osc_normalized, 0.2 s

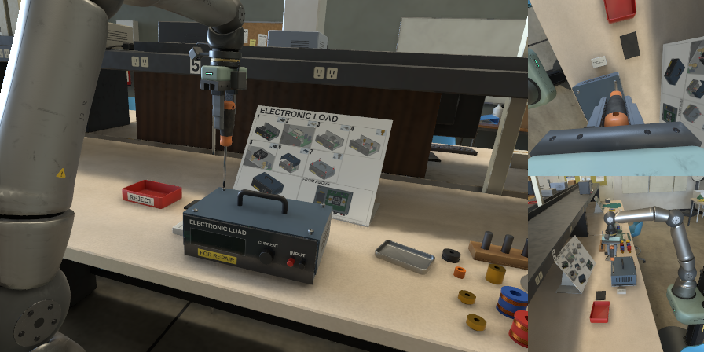R 528 -43 262, 1 0 -100, 98 -19 1, 31. Base. Camera -194 -362 388, 91 28 -30, 31 -95 6

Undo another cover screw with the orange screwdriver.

[-0.013, 0.001, 0.000, 0.004, 0.001, 0.700, 0.60, 0.000, 0.000, 0.000]
